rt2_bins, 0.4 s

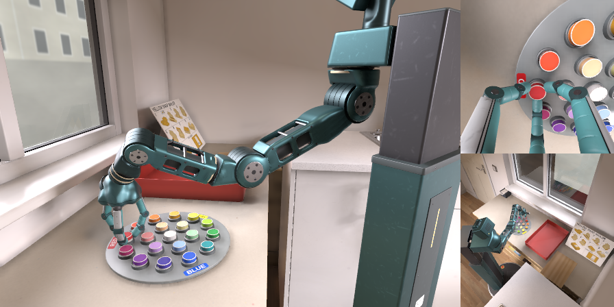R 277 582 850, 0 0 -100, -84 -53 0, 24, tips 0 -21 152, 19 11 152, -16 9 152. Base. Camera -394 735 1239, 79 -55 -27, -58 -82 -1

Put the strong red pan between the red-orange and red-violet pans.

0 128 128 129 128 128 128 208 128 119 131 140 132 133 119 133 132 128 128 128
